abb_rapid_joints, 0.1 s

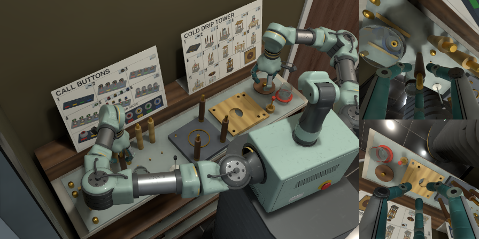R joints 89 38 -71 118 -132 135 113, 418 -159 247, 0 0 -100, -14 99 0, 36, tips 0 -26 146, 23 13 146, -23 13 147. L joints 115 79 -121 110 -119 99 -18, 389 462 146, 0 0 -100, 96 -29 0, 36, tips 0 26 146, 22 -13 146, -23 -13 147. Torso joints 332. Base. Camera -392 571 1345, 56 -25 -79, -41 -91 0
T_ROB_R: MoveAbsJ [89.5,37.9,-71.4,118.5,-131.9,135.0,113.1], vmax, fine, tool0;
T_ROB_R: g_MoveTo 36.4;
T_ROB_R: Set_thumb [0.0,-26.4,146.2];
T_ROB_R: Set_index [22.7,13.0,146.3];
T_ROB_R: Set_middle [-22.7,12.7,146.5];
T_ROB_L: MoveAbsJ [114.8,79.4,-121.0,110.3,-118.5,98.8,-17.5], vmax, fine, tool0;
T_ROB_L: g_MoveTo 35.9;
T_ROB_L: Set_thumb [0.0,25.9,146.1];
T_ROB_L: Set_index [22.2,-13.1,146.2];
T_ROB_L: Set_middle [-23.0,-12.6,146.9];
Set_torso [332.0];
Set_base [0.0,0.0,0.0];

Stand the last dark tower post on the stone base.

T_ROB_R: g_MoveTo 36.3;
T_ROB_R: Set_thumb [0.0,-26.3,146.2];
T_ROB_R: Set_index [22.6,12.9,146.3];
T_ROB_R: Set_middle [-22.7,12.8,146.5];
T_ROB_L: MoveAbsJ [113.9,79.4,-121.2,110.4,-118.4,97.4,-16.7], vmax, fine, tool0;
T_ROB_L: g_MoveTo 35.4;
T_ROB_L: Set_thumb [0.0,26.0,146.1];
T_ROB_L: Set_index [22.3,-13.2,146.1];
T_ROB_L: Set_middle [-22.8,-12.7,146.9];
Set_base [-0.1,-0.1,0.0];
